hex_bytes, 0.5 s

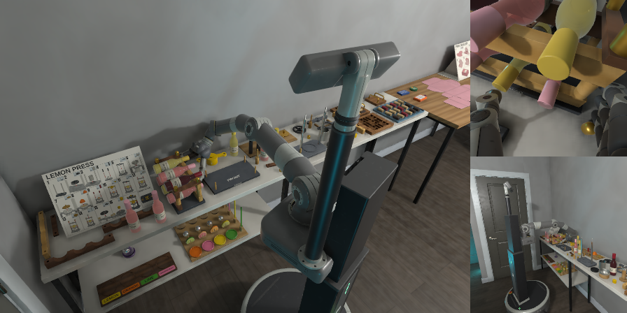R -268 1062 1228, -54 61 -57, -76 -6 65, 152, tips 0 -92 176, 30 90 178, 0 90 178, -30 91 178. Base. Camera 1906, -1 62 79, 100 1 0

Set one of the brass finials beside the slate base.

85178276D87E7569E1000800800800800800800800800800800800800800800800
